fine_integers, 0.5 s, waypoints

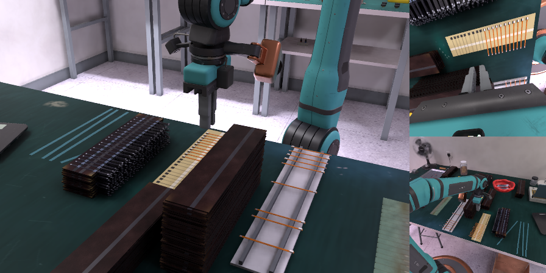R 490 -161 125, 0 0 -100, -100 6 0, 10. Camera 1165 100 470, -82 -33 -47, -37 93 1
49049,-16105,12507,21537,-22837,-23,1008

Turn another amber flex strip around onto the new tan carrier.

56812,-6783,16352,21576,-22852,-40,1008
